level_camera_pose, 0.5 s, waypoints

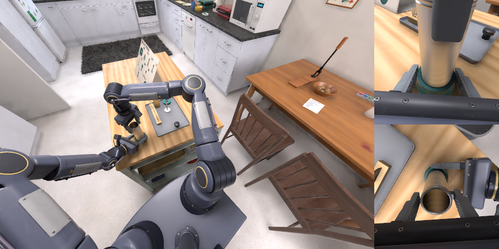R -284 550 390, 0 100 -1, -39 -1 -92, 60. L -285 652 388, 39 41 83, 91 0 -42, 65. Base. Camera 680, 0 81 59, 100 0 0
R429638348500600499461499408060 L429663347539541583591500458065 B500500500

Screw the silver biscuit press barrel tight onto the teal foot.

R429637348500600500469500405020 L429663347539540583591500458055
